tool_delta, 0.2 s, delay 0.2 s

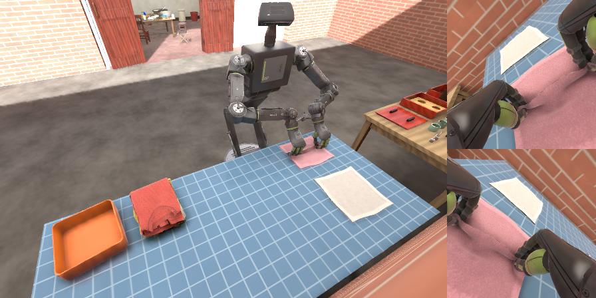R 414 798 839, 0 100 0, 44 0 -90, 0, tips 16 38 125, 21 52 126, 3 50 125, -13 47 121, -28 49 110. L 560 811 909, 0 100 -1, -43 1 90, 1, tips 16 -42 122, 20 -58 125, 4 -57 124, -12 -54 121, -28 -56 109. Base. Camera 1607, 0 68 74, 100 0 0

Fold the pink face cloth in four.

R501501493t504534484i498480491m502492496r500500500l500500500 L499501497499500500499t502478489i500516494m500506498r500501500l500500500 B500500500
